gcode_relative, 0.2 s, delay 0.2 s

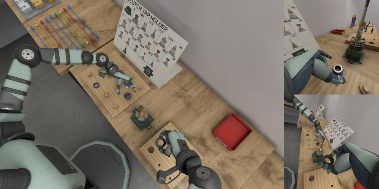R 403 -253 270, -25 37 -90, 83 56 0, 17, tips 13 19 104, 13 60 106, 5 38 53, -8 37 47. L 525 40 57, -48 -53 -70, -73 68 -1, 48, tips 13 2 104, 12 -81 105, 6 -37 62, -8 -34 55. Base. Camera 325 -253 847, 28 26 -93, 63 -77 -3

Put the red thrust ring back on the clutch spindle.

T1 G91 G1 X0.0 Y0.0 Z0.0 A0.0 B0.0 C0.0 S2.2
T2 G91 G1 X-5.2 Y-5.9 Z-12.8 A0.0 B0.0 C0.0 S42.1
T2 M100 (thumb) -0.1 -6.4 0.0
T2 M100 (index) -0.1 5.5 0.1
